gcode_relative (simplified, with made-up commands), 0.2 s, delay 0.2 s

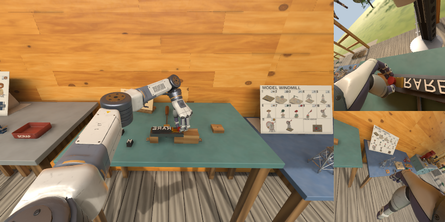R 538 -199 332, 0 0 -100, 100 0 0, 96, tips 15 -12 123, 21 106 124, 4 106 125, -13 107 122, -28 104 102. L 590 405 78, 0 0 -100, 26 97 0, 22, tips 14 -28 125, 24 -65 125, 5 -65 125, -10 -43 56, -22 -42 51. Head 42 28. Camera 118 61 481, 65 59 -47, 67 -74 0

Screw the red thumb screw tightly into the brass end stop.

T2 G91 G1 X-0.6 Y-0.6 Z0.4 A-0.3 B0.1 C23.7 S28.8
T2 M100 (ring) 0.1 3.2 3.2
T2 M100 (little) -0.3 1.0 4.0
